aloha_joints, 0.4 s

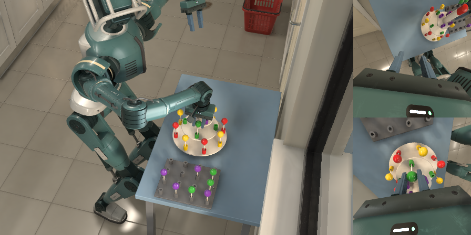R joints 109 35 -110 101 -70 74 144, 446 -113 164, -6 12 -99, -99 -12 5, 25. L joints 113 83 -65 133 -59 97 -144, 294 259 353, 31 -29 -91, -42 -90 15, 44. Torso joints 334. Base. Camera 821 -1385 1577, -24 65 -72, 93 36 2
[1.974, 1.449, -1.133, 2.325, -1.026, 1.685, -2.509, 0.40, 1.899, 0.605, -1.928, 1.764, -1.220, 1.285, 2.514, 0.23, 0.334, 0.000, 0.000, 0.000]

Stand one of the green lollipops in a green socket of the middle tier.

[1.973, 1.448, -1.134, 2.325, -1.027, 1.684, -2.510, 0.40, 1.874, 0.604, -1.942, 1.768, -1.246, 1.257, 2.518, 0.01, 0.334, 0.000, 0.000, 0.000]
